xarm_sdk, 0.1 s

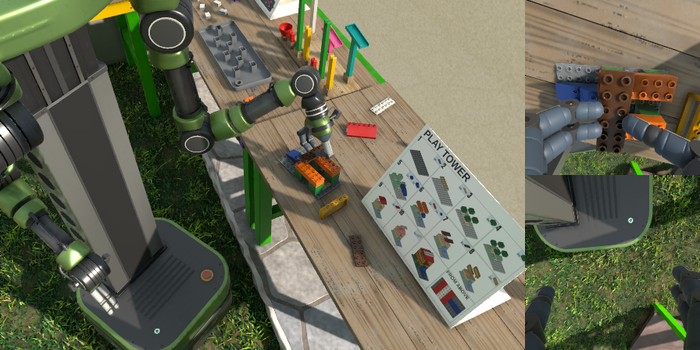R 72 -222 615, 0 0 -100, 100 0 0, 126, tips 0 -75 146, 12 74 147, -12 74 147. L 384 429 853, -2 -1 -100, 95 -30 -1, 18, tips 0 18 129, 12 -17 130, -12 -17 131. Base. Camera 823 -417 1942, -37 50 -79, 80 60 0
right.set_servo_cartesian([72.2, -221.9, 614.5, -179.9, -0.1, 90.0])
right.set_gripper_position(850)
right.move_thumb(0.0, -74.9, 145.6)
right.move_index(11.5, 73.7, 146.7)
right.move_middle(-11.5, 73.7, 146.7)
left.set_servo_cartesian([383.9, 429.2, 853.3, -179.3, 0.9, 72.5])
left.set_gripper_position(122)
left.move_thumb(0.0, 18.1, 128.7)
left.move_index(11.5, -17.2, 130.1)
left.move_middle(-11.5, -17.1, 130.8)
base.move(0.0, 0.0, 0.0)

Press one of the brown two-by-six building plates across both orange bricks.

right.set_servo_cartesian([72.4, -221.7, 614.5, -179.9, -0.1, 90.0])
right.move_index(11.5, 73.6, 146.8)
right.move_middle(-11.5, 73.6, 146.7)
left.set_servo_cartesian([377.3, 422.7, 848.3, -180.2, 0.0, 73.7])
left.set_gripper_position(21)
left.move_thumb(0.0, -0.4, 115.9)
left.move_index(11.5, -2.3, 122.1)
left.move_middle(-11.5, -1.1, 121.8)
base.move(0.1, 0.1, 0.0)
